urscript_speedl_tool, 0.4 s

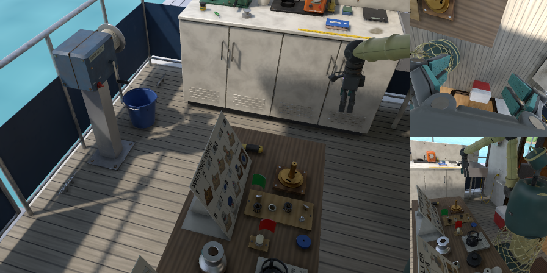R 580 851 1124, 9 100 -5, 33 2 94, 112. Camera 1960, 0 68 74, 100 0 0

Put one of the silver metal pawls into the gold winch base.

speedl(in_tool([0.130, -0.133, 0.113, -0.03, -0.26, 0.01]), a=5)
rq_move(0)
